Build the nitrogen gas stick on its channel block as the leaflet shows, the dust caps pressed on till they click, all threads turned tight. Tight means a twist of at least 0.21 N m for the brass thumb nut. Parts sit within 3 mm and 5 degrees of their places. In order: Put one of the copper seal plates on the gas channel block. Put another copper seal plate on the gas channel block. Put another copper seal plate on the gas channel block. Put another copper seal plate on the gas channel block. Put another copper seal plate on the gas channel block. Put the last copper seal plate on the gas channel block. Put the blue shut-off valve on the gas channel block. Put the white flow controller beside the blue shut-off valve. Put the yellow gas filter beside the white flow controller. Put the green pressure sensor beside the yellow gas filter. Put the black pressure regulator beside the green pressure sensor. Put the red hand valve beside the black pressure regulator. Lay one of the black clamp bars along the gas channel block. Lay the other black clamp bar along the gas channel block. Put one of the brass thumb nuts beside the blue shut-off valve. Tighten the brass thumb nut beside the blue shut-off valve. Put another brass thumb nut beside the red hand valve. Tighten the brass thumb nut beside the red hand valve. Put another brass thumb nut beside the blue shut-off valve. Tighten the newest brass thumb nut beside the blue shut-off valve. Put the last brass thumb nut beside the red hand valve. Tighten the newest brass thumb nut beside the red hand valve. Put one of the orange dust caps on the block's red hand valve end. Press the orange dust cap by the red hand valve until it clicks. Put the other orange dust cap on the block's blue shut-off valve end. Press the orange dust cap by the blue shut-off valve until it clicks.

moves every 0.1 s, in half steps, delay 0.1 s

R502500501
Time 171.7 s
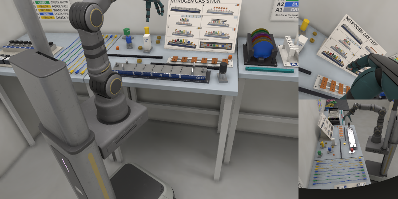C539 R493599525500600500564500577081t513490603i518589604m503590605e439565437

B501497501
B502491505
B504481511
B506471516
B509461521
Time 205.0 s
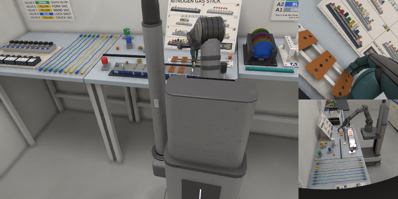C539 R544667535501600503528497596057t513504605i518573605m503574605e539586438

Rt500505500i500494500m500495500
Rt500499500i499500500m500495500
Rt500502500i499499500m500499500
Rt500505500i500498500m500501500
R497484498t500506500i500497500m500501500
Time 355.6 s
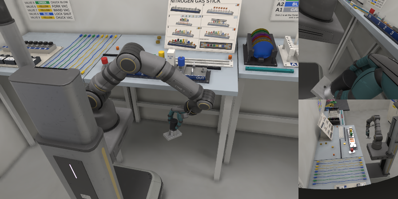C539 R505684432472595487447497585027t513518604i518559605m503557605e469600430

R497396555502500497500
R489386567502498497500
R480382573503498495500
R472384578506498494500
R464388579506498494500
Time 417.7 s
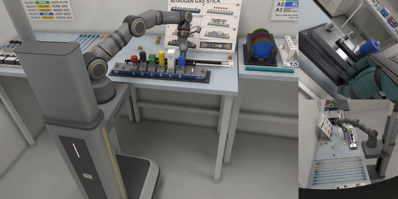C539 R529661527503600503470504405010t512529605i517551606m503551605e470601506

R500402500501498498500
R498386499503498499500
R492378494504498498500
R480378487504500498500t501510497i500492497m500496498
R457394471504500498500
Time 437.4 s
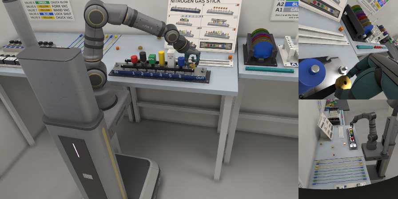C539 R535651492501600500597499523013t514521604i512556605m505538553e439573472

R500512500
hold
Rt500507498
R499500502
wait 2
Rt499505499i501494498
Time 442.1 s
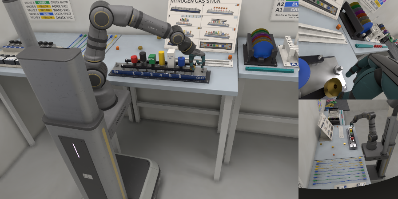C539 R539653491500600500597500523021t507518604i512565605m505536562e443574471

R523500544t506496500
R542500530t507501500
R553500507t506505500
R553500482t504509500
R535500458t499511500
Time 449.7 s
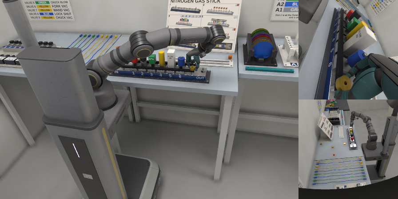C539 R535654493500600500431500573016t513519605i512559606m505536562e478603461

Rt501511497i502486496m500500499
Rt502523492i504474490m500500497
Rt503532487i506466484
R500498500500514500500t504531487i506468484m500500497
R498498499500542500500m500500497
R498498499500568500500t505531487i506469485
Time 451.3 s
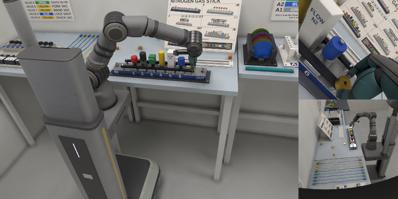C539 R535654493500600500532500595012t511522604i513555605m506537553e457582457

R496498502500574500500
R496498502500574500500
R496498502500574500500
R496498502500574500500
R496498502500574500500
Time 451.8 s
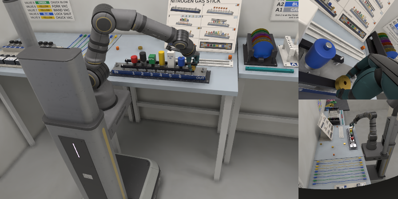C539 R535654492500600500575500566012t512522604i512555605m506537553e447576463

R496498502500574500500
R495498504500574500500
R497498505500574500500
R497498505501574498500
R498498506501574498500
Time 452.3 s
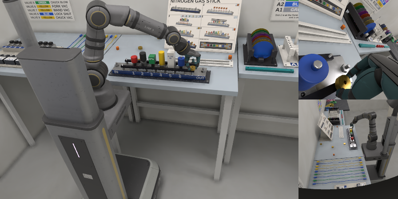C539 R535654492499600500598501519012t512522604i512556605m506538553e441574470

R498498506501574498500
R498498506498574499500
R498496506498574499500
R499496504498574499500
R499498504498574499500t508530487e531512523
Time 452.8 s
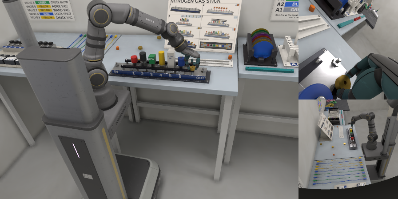C539 R535654492499600500594501467011t511523604i513556605m506537553e441574475

R501498506498574499500
R501498506500574500500
R501498506501574498500
R501498506501574498500t512531486i506470485
R501498506500574500500
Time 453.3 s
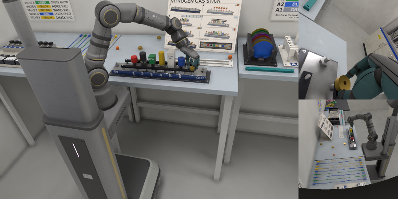C539 R534654492500600500562500421011t508523604i513555605m506537553e449578481

R501498506500574500500
R503498507500576500500
R503498507500576500500
R501498506500568500500
R499498504500554500500t514531486i506471486
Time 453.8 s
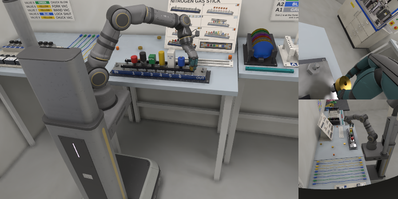C539 R535654492500600500519500402011t509522604i513555605m506537553e457584487

R498498503500538500500
R499498504500530500500
R499498504500528500500
R499498504500528500500
R499498504500526500500
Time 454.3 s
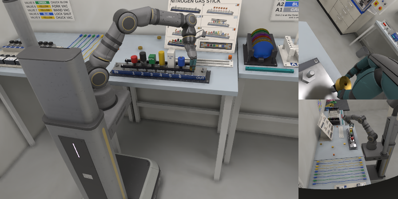C539 R535654492500600500494500400011t509522604i513555605m506538553e463589490

R499498504500526500500t515532485
R499498504500526500500
R499498504500528500500
R498498503500528500500e519518496
R498498503500528500500t516531485
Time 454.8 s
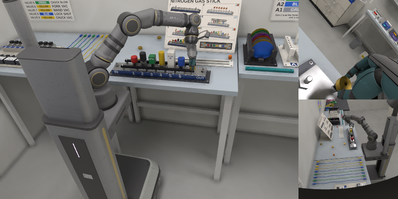C539 R535654492500600499477499403011t509522604i513555605m506538553e466593491

R498498503501524498500
hold
hold
hold
Rt513526490i504476490
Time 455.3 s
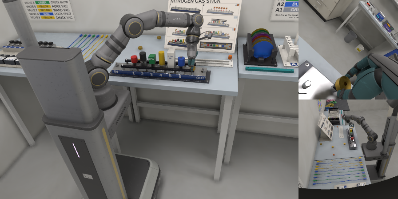C539 R535654492500600500466500406011t510522604i513555605m506538553e468595490

Rt506510498i501490498
Rt500499500i501500500
Rt500499500i501501500
Rt500498500i500501500
Rt501498500i500501500
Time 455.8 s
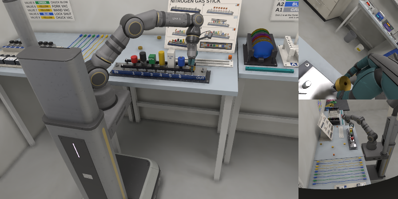C539 R535654492501600500465500406015t509520604i514558606m506538553e469595490

Rt501495500i500504500m500500501
Rt502493500i500508499m500499504
Rt502495500i499508499m500500505
Ri499503500m500500505
R500496500m500500505
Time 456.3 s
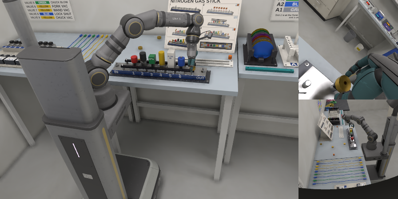C539 R535654493500600500465500406025t511514604i513566605m506537557e469595491

R500478500t501500500
R500456500m500500503
R500440500
R502438501
R502456501
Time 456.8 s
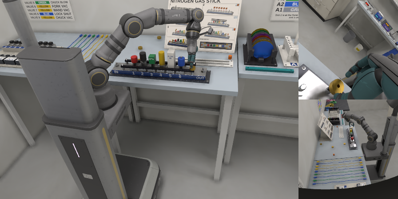C539 R535647493501600500465500406024t512514604i513565606m506537562e468594490

R499476502
R499492502
hold
hold
hold
R500500500 B499497500
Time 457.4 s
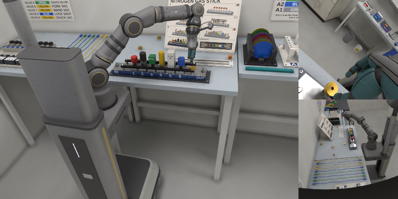C539 R535643493500600500465500406024t512514604i513565606m506537562e468594490

B494489500
B486476500
B478463501
B473452501
B470446501
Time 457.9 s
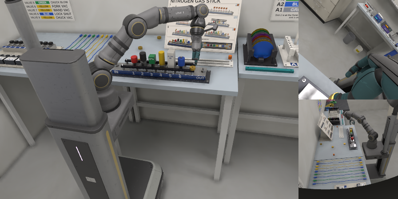C539 R541642486501600500465500406024t512514604i513565606m506537562e474594484

B469444500
B470447501
B474454501
B480464501
B487477500
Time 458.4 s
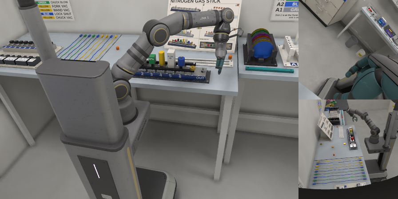C539 R563643463500600500465500406024t512514604i513565606m506537562e498594460

hold
hold
hold
hold
hold
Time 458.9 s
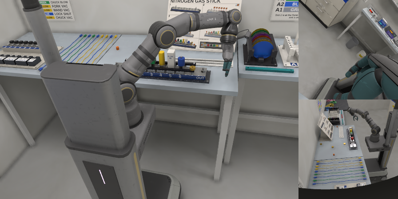C539 R566643460501600500465500406024t512514604i513565606m506537562e500594458

hold
hold
R497482505500484500500t500499501i500501500
R492464509500466500500
R476448522500444500500
R460446536500432500500
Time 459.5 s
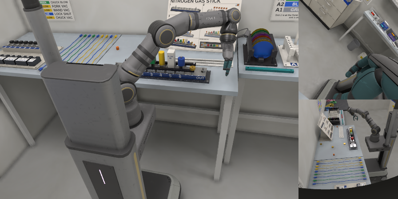C539 R566639461500600500475500403026t512513605i513565606m506537562e495590457

R444454549500424500500
R435468558500420500500
R430480562500418500500
R431490564500420500500
R431492564500420500500
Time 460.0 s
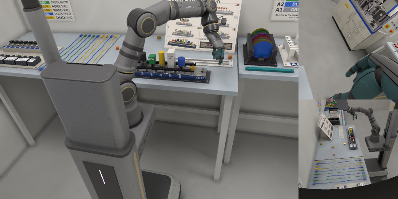C539 R555632470501600500524500403026t512513605i513566606m506537562e480579453

R431494564499420502500
R429494563499418502500
R429496563500420500500
R431496564500420500500
R431496564500420500500
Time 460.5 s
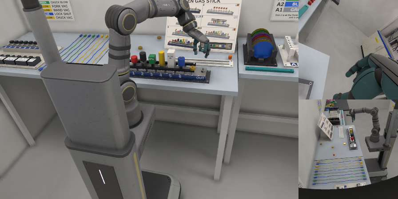C539 R539631485501600500578500437026t512513605i513566606m506537562e461572443

R431494564499420502500
R431494564501420503500
R431494564502420501500
R431494564502418501500
R431496564500418500500
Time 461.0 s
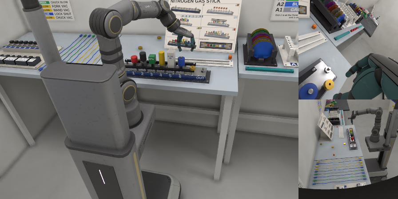C539 R526630497500600500599500484026t512513605i513566606m506537562e453571436

R431494564500418500500
R431496564500420500500
R431494564502420501500
R431496564501420503500
R431496564499418502500
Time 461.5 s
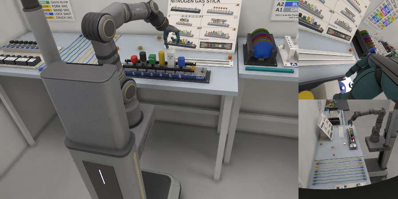C539 R511629510501600500591500542026t512513605i513566606m506537562e449571430

R431496564500418500500
R432494563500418500500
R432494563502420501500
R434494564500420500500
R432496566500418500500
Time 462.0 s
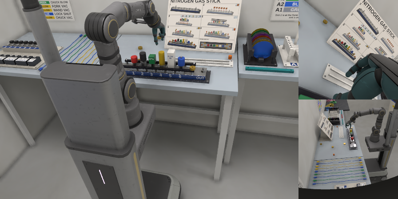C539 R496628523500600500553500585026t512513605i513566606m506537562e452571429

R432496566500418500500
R431498564502418501500
R431500564502418501500
R431506564502418501500
R432514563500418500500
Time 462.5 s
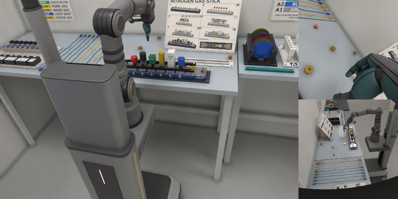C539 R482627536500600500497500600026t512513605i513566606m506537562e456571438

R437530559500418500500
R443544553500418500500
R456562541502418501500
R471576529502418501500
R486588514502420501500
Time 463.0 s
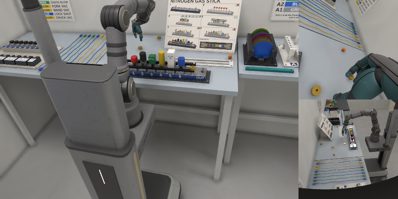C539 R469634548501600499442501581026t512513605i513566606m506537562e459574456

R496592507500420500500
R499594502500420500500
R500592500500420500500
R503582499502430501500
R503564499502444501500
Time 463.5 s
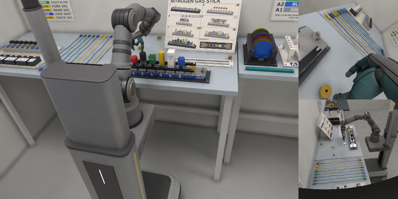C539 R467653550501600500407501536026t512513605i513566606m506537562e465584473

R503538499500466500500
R500518500
hold
hold
hold
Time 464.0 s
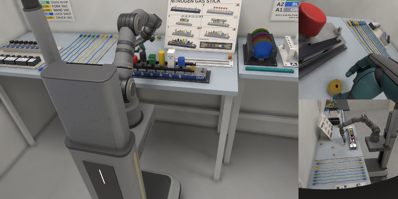C539 R467661550500600500401500511026t512513605i513566606m506537562e468590480

R501510498
R501522498
R501536498
R500540500
R500530500
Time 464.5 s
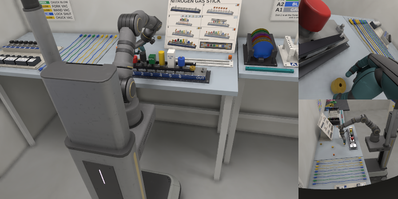C539 R467665550500600500401500511026t512513605i513566606m506537562e468591481

hold
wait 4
R503500499
hold
hold
R501498498t500506500i500494500
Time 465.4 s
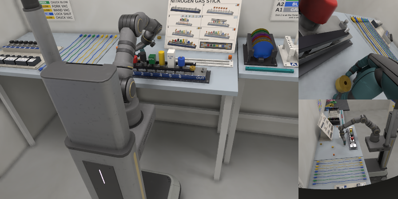C539 R467668550500600500401500511026t512513605i513566606m506537562e469592482

hold
Rt500506500i500494500
Rt500506500i500494500
Rt500505500i500494500
Ri500498500
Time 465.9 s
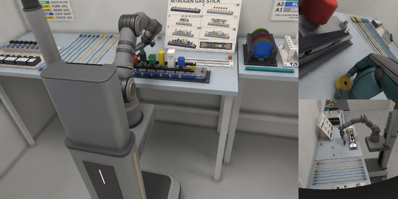C539 R467668549500600500401500512016t512519605i513559606m506537562e469591482

Rt501505499i501495499m500500499
Rt501509497i501491497m500500497
R499488497
R494466494t501510498i501490498m500500497
R480440480t501510498m500500497
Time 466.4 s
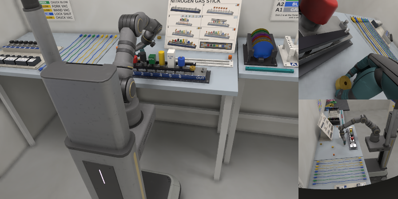C539 R467668549500600500401500512013t512521604i513557605m506537560e469591482

R458424458
R439416440m500500497
R428416428
R433434434
R449468447m500500498
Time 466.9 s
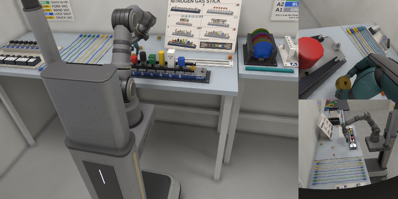C539 R458654541501600500401501512013t512521605i512557606m506537556e463581470

R467494466
hold
Rm500501498
hold
hold
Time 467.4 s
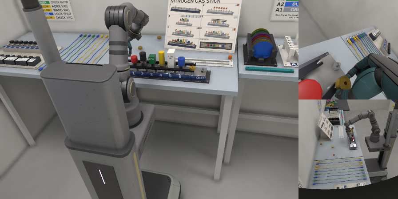C539 R451650534501600500401501512014t512521605i512557606m506538553e460577462

R500502500
R500506500
R498510499
R500512500
R500512500
R502512501
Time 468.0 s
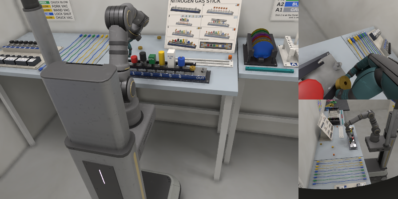C539 R450651534500600500401500511014t512521605i512557606m506538553e460577463

hold
R501504498
hold
hold
hold
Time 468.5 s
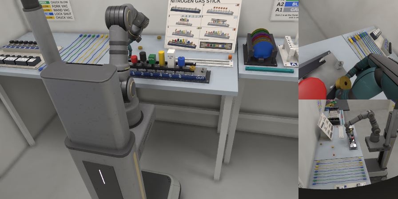C539 R450653534500600500401500512014t512521605i512557606m506538553e460577463

R502502501t501505499i501495499
Rt501500500i501500500
Rt500499500i500501500
Rt500498500i500502500
Rt500498500i500502500
Rt500497500i500503500
Rt500493500i500508500m500499504
Rt500495500i500506500m500498506
Rm500498506
Rm499500505
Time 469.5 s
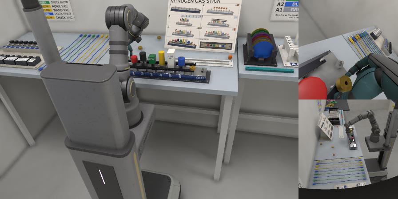C539 R450653534500600500401500512024t512514605i513565606m506537556e461577463

Rm499500504
hold
R498498499m500500502
R493494500
R483492493
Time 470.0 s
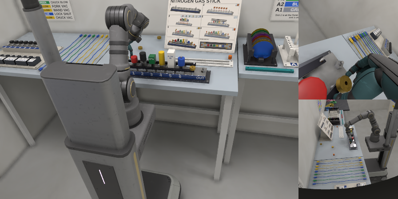C539 R450653534500600500401500512025t512513605i513566606m505536562e460577463

R474494481
R465498477
R456500483
R450500503t501503500
R452500526t501506500
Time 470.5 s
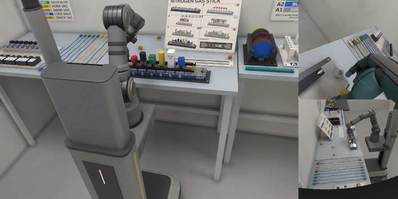C539 R444652531501600500401501512031t513508605i513566606m505536562e459576460

R470500545t499508499
R498500557t495508499
R528502548t492504499
R551502524t493500500
R555500493t497498500
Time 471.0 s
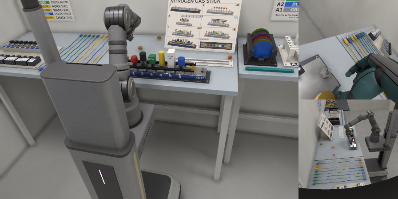C539 R441653539501600499401501512021t512518604i513566606m505536562e459578465

R545500468t500496501
R525500454t502496501
R499500451t504497501
R475500462t506498500
R457500478
